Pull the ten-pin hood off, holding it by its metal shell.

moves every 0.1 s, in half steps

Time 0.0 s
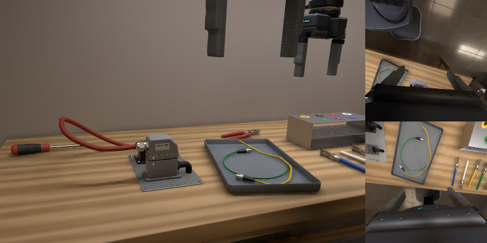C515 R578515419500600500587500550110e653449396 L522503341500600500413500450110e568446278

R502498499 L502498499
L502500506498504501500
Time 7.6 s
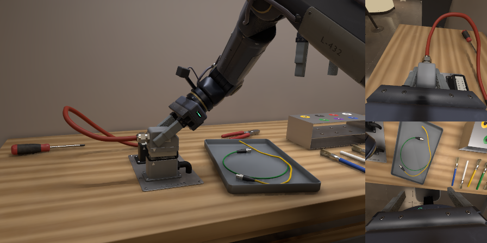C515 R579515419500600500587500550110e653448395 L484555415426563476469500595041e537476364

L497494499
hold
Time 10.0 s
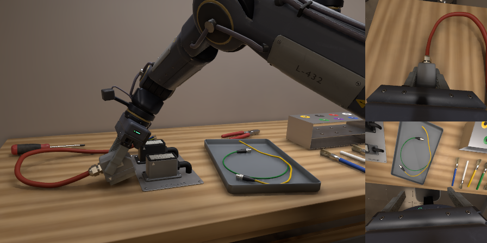C515 R579515419500600500587500550110e653449396 L458570407451585484468500595041e518487352

L502496499
hold
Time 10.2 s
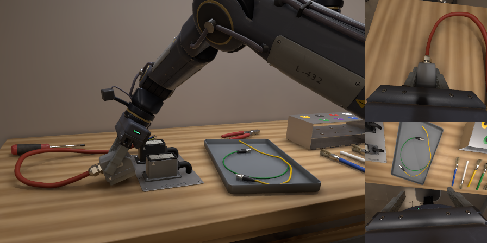C515 R579515419500600500587500550110e653449396 L458570407451586484468500595041e518487352

hold
hold
L503496498501500502523
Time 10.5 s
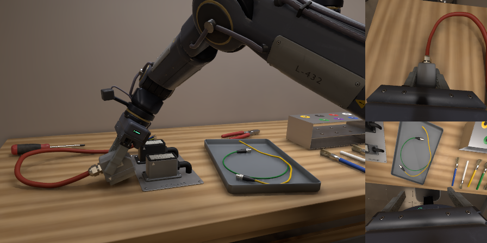C515 R579515419500600500587500550110e653449396 L458570407451586484468500595041e518487352

L502498499
L502498499
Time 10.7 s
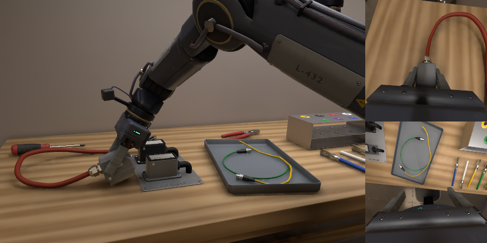C515 R579515419500600500587500550110e653449396 L458570407451586484468499595051e518487352

hold
hold
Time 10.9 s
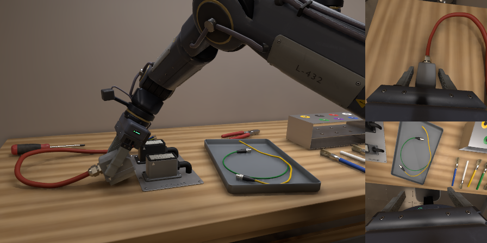C515 R579515419500600500587500550110e653449396 L458570407451585484468499595064e518487352

hold
L503498498500500500507
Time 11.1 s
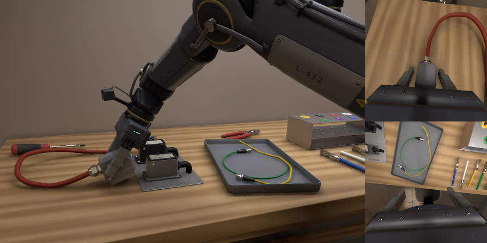C515 R579515419500600500587500550110e653449396 L458570407451585484468499595070e518487352

L507490500
L517476503499500498507
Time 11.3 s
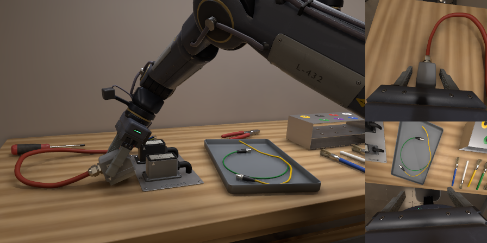C515 R579515419500600500587500550110e653449396 L459569407451586484468500595077e518486352

L529450504
L537422504500500500507
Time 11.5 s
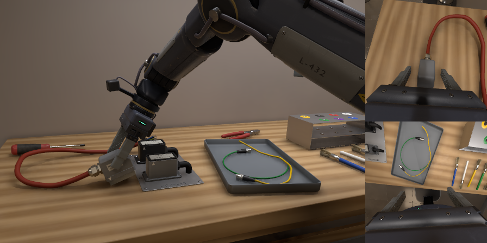C515 R578515419500600500587500550110e653449396 L462563408451586484468500595084e520484351

L542402500
L539398497500500500503
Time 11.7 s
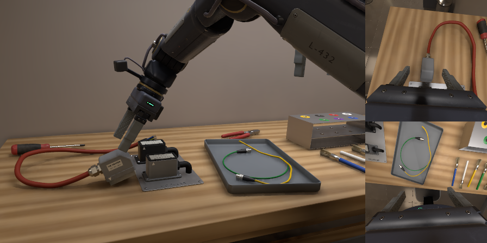C515 R579515419500600500587500550110e653449396 L466552408451586484468500595088e523477349

L529414492
L519438492
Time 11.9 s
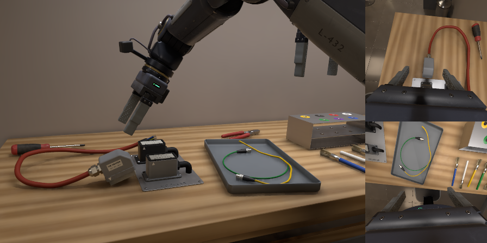C515 R579515419500600500587500550110e653449396 L469544407451586484468500595088e525472347

L511466495
hold
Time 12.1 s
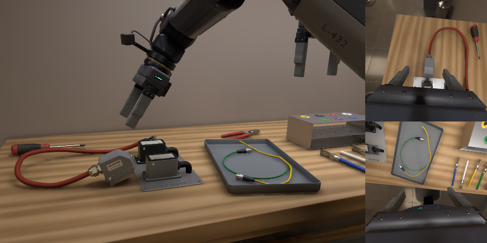C515 R579515419500600500587500550110e653449396 L470541407451586484469500595088e526470346

hold
hold
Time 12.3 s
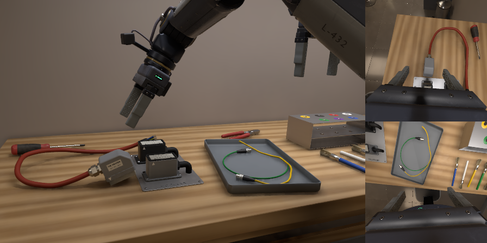C515 R579515419500600500587500550110e653449396 L470541407451586484469500595088e526470346

hold
hold
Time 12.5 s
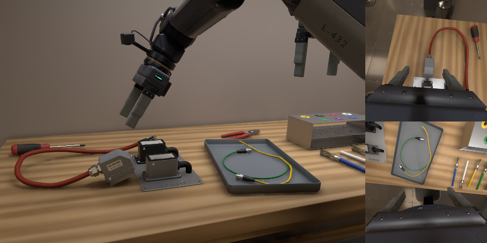C515 R579515419500600500587500550110e653449396 L470541407451586484468500595088e526470346

hold
hold
